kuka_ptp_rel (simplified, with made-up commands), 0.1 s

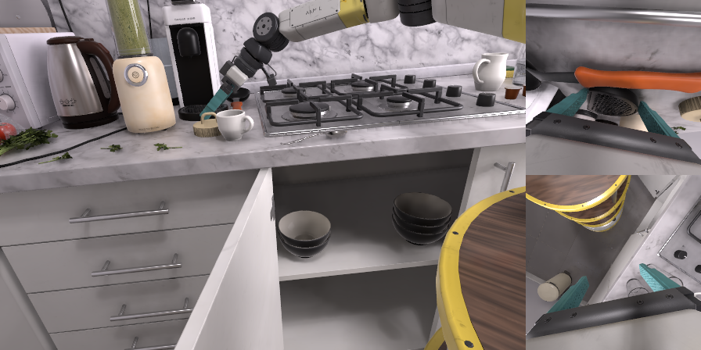R joints -32 20 0 94 -8 71 35, 507 73 1122, 0 0 -100, 0 100 0, 110. L joints 40 71 -78 64 44 39 38, 203 939 928, -41 58 -71, -82 -58 0, 110. Camera -340 251 1117, 66 62 -43, 66 -75 -7

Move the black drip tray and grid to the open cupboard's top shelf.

L: PTP_REL {A1 -0.01, A2 -0.01, A3 0.02, A4 0.07, A5 0.01, A6 -0.05, A7 -0.03}
